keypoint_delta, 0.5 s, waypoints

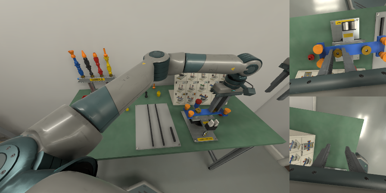R 666 337 388, 0 100 0, 8 0 -100, 50. L 384 428 365, 0 100 0, -99 0 -12, 27. Base. Head 26 42. Camera 578, 0 67 74, 100 0 0

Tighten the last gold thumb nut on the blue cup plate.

R500500500 L500500500526500502473500499 B500500500
